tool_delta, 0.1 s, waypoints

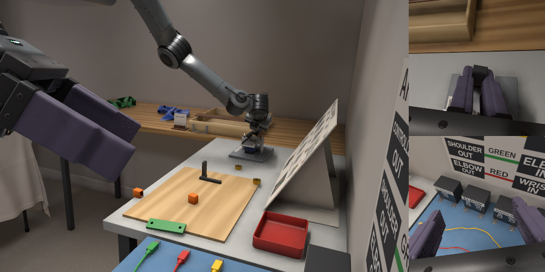R -72 85 266, 83 55 8, 15 -9 -98, 94. L 234 341 1298, 16 60 78, 87 29 -41, 15. Base. Camera 1263, 1 28 96, 100 -3 0

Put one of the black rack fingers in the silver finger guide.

R500500500 L494504504501501500485 B500500500
